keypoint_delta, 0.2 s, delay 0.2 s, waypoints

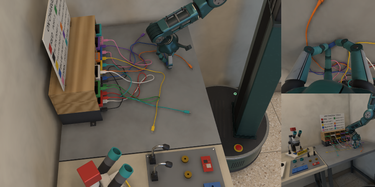R 58 1039 1015, -3 100 9, -76 4 -64, 17, tips 0 -8 152, 28 16 154, -8 5 153. Base. Camera 1058, -5 78 62, 100 6 0

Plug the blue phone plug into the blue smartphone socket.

R501502498504500505495501498t500495499i499500500m496502500 B500500500
